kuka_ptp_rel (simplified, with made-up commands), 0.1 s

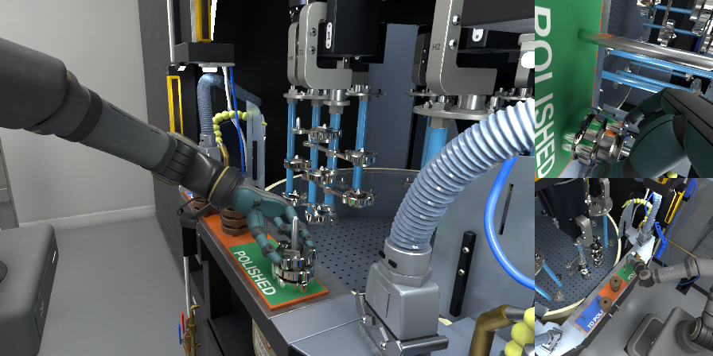R joints 77 57 78 128 -139 67 47, 506 -170 926, 17 -78 -60, 98 18 4, 32, tips 13 8 105, 13 68 105, 6 38 53. Torso joints 523. Base. Camera 283 -549 1163, 41 86 -29, 90 -43 1

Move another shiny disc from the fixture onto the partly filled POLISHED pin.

PTP_REL {A1 0.11, A2 -0.22, A3 0.36, A4 -0.03, A5 0.41, A6 -0.05, A7 -0.21}
GRIP(17.8)
SET_thumb({thumb_x -0.5, thumb_y -10.0, thumb_z 1.5})
SET_index({index_x -0.5, index_y 9.0, index_z 1.5})
